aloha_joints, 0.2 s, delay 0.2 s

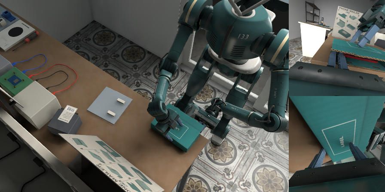R joints 53 -5 -28 58 48 -106 -51, 523 16 53, -22 40 -89, -97 1 24, 77. L joints 55 27 -119 107 -43 -98 -63, 452 92 22, 100 -1 -1, -1 -100 0, 8. Torso joints 326. Base. Camera 1058 285 1193, -44 -37 -82, -63 78 -2
[0.965, 0.471, -2.071, 1.865, -0.755, -1.717, -1.096, 0.07, 0.918, -0.082, -0.487, 1.015, 0.838, -1.847, -0.890, 0.70, 0.326, 0.000, 0.000, 0.000]

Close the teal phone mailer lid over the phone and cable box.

[0.819, 0.522, -1.959, 2.027, -0.801, -1.737, -1.266, 0.43, 0.914, -0.080, -0.489, 1.012, 0.836, -1.842, -0.894, 0.70, 0.327, 0.000, 0.000, 0.000]
